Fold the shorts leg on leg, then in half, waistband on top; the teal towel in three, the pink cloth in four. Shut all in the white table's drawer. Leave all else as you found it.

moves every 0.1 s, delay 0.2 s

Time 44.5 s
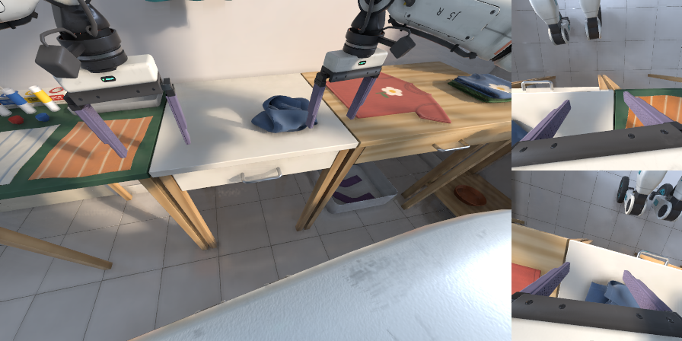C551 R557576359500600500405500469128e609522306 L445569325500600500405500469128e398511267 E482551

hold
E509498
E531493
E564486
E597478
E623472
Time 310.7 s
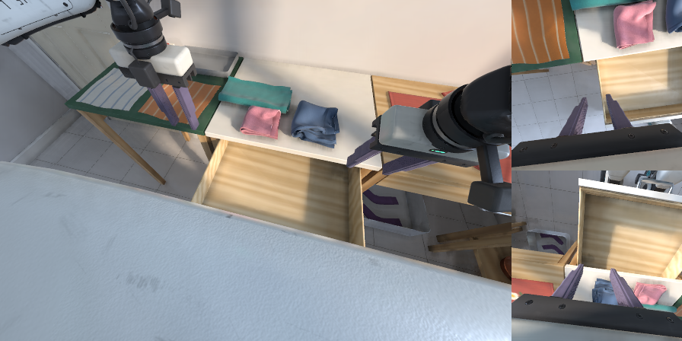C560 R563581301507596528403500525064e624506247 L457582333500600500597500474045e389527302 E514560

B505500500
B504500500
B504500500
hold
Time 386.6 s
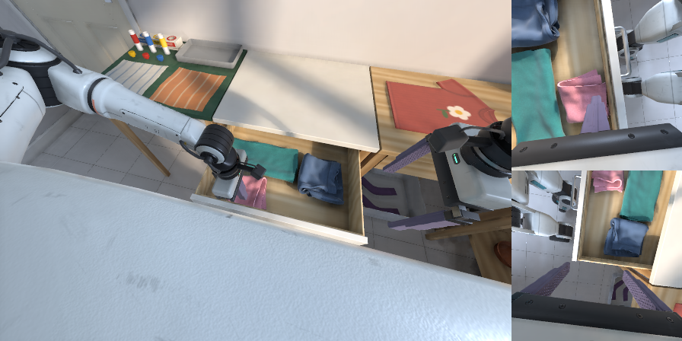C560 R581594288496600506525495597128e635523229 L492635303515599497474501403000e414539318 E514560

L501509500
L500509500
L500508499
L501506500
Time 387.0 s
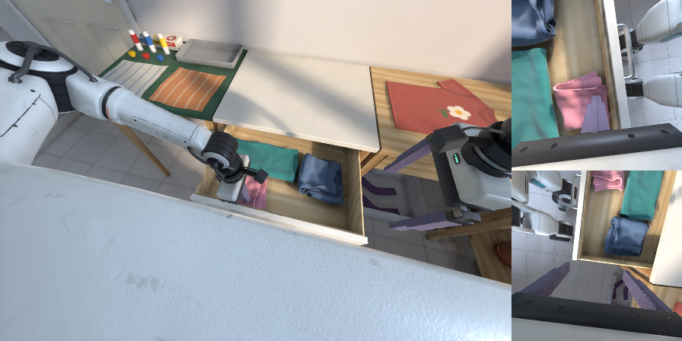C560 R581594288496600506525495597128e635523229 L494640303515599496474500403000e416542318 E514560

L501505500
L500505500
L500503500
hold
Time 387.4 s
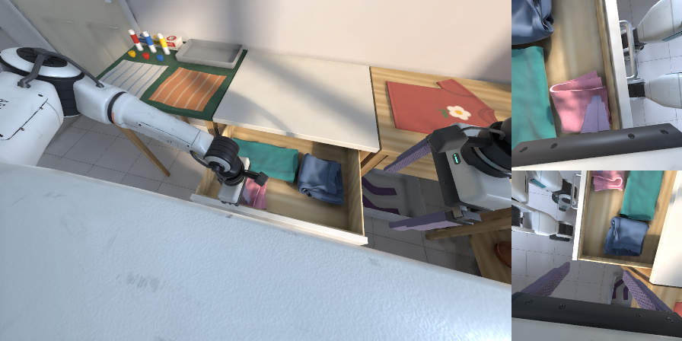C560 R581594288496600506525495597128e635523229 L494642303515599496474500403000e417544318 E514560

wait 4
L501500501
hold
hold
hold
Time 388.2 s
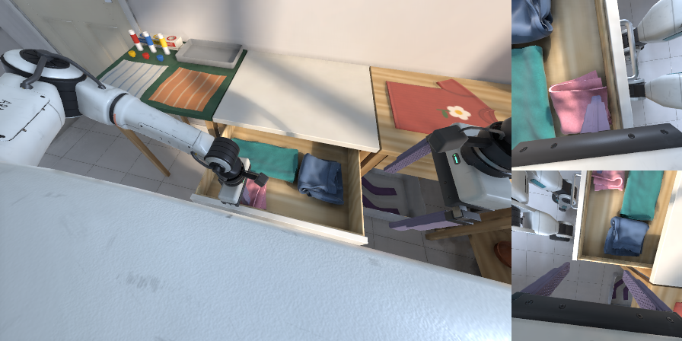C560 R581594288496600506525495597128e635523229 L494643303515599496474500403000e417545318 E514560

hold
L502500500
L504500500
L506501500
L507501500
L508500500
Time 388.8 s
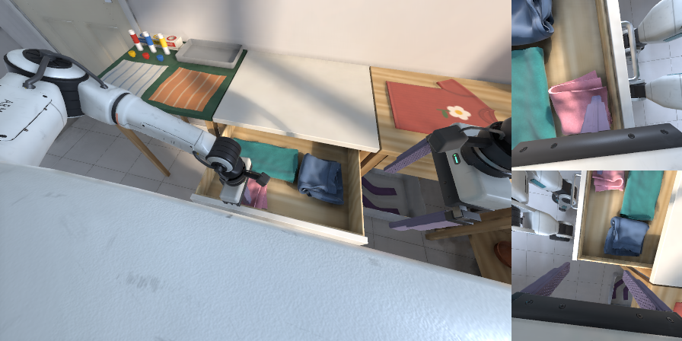C560 R581594288496600506525495597128e635523229 L495643303515599496474500403000e418545319 E514560

L509500501
L509500501
L508500500e509497503
L506500500e508498502
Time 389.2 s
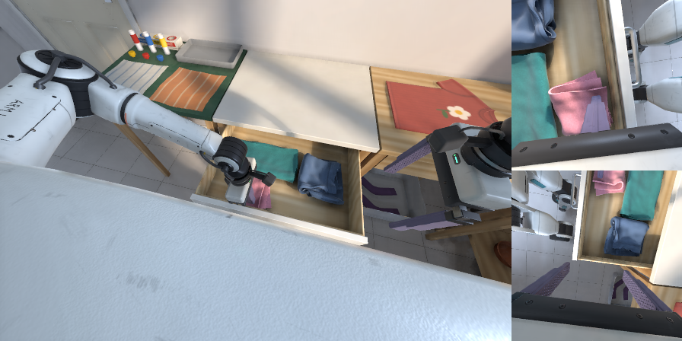C560 R581594288496600506525495597128e635523229 L499643303515599496475500403000e421546320 E514560

L504500501
L503501500
hold
hold
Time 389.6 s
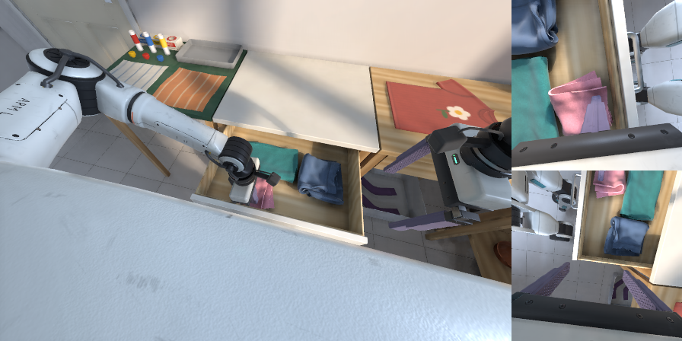C560 R581595288496600506525495597128e635523229 L501643303515599496475500403000e424545320 E514560

hold
L500493500
L500485500
L501482500
L500483499
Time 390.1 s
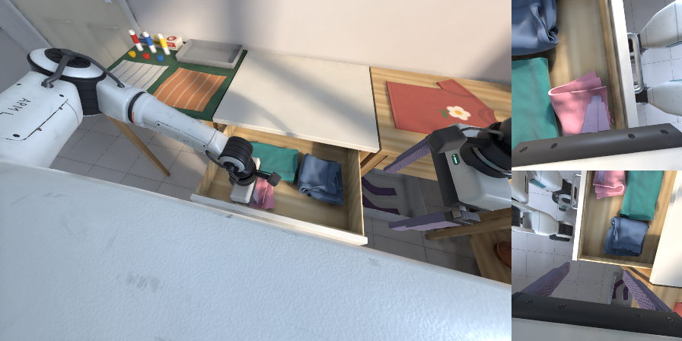C560 R581595288496600506525495597128e635523229 L501642303515599496474500403000e424545320 E514560

L500483499
L501483498
L501482497
L502481495
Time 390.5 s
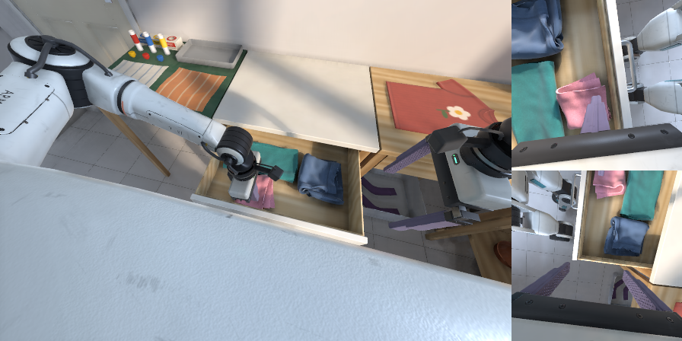C560 R581595288496600506525495597128e635523229 L502634303515599496475500403000e423541321 E514560

L502480492
L502481488
L503484487e506489502
L503488485
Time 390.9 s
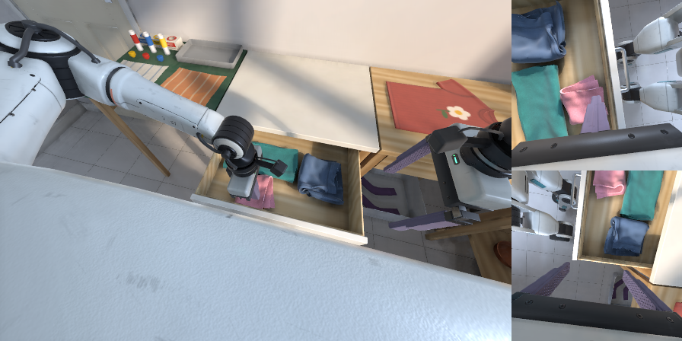C560 R581595288496600506525495597128e635523229 L502626300515599496475500403000e423537321 E514560

L503492483
L503494480
L503496476
L503497474
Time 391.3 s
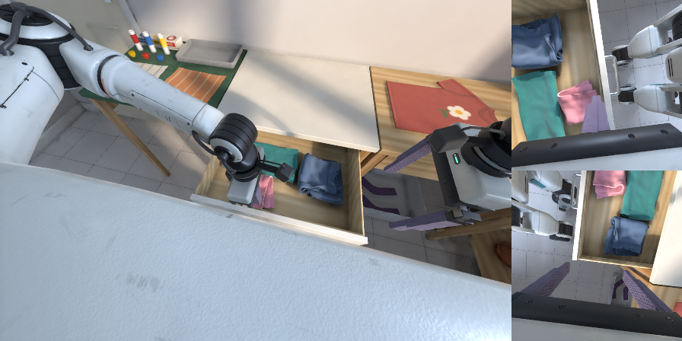C560 R581594288496600506525495597128e635523229 L503620295515599496475500403000e426533322 E514560

L503498474
L502499476
L502502478
L502506480
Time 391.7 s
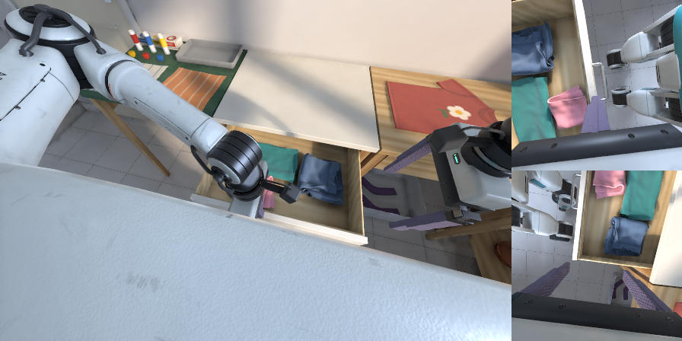C560 R581594288496600506525495597128e635523229 L505619283515599496475500403000e432534323 E514560

L501511482
L501514484e516511499
L502516487e514511499
L501517491
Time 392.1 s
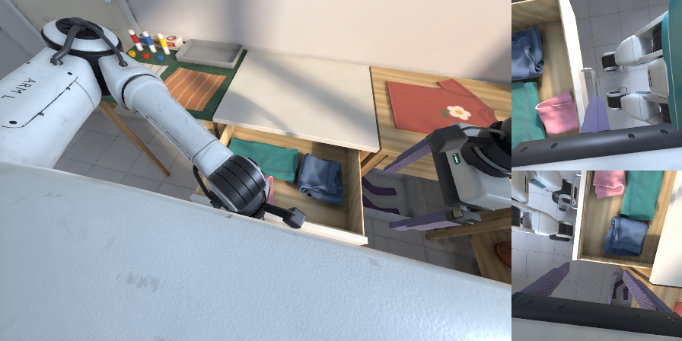C560 R581594288496600506525495597128e635523229 L505620275515599496474500403000e439538323 E514560

L501517495
L501516498
L500516499
L500517499
